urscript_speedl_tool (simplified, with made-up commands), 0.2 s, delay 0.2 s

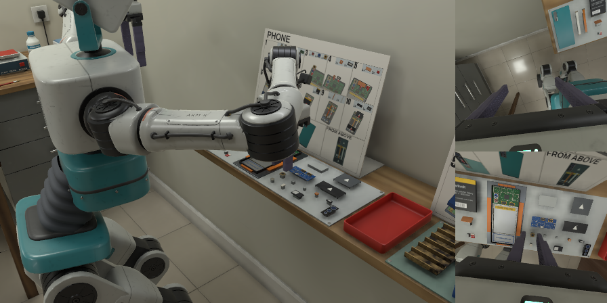R 113 528 919, 0 100 0, 60 0 -80, 30. L -299 351 1295, 0 100 0, 45 0 -89, 128. Base. Camera 569, -2 47 88, 100 4 0

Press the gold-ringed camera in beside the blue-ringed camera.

right: speedl(in_tool([0.004, 0.000, 0.007, 0.00, 0.00, 0.00]), a=5)
right: rq_move(196)
left: speedl(in_tool([0.000, 0.000, 0.000, 0.00, 0.00, 0.00]), a=5)
left: rq_move(0)
set_base([0.000, 0.000, 0.00])
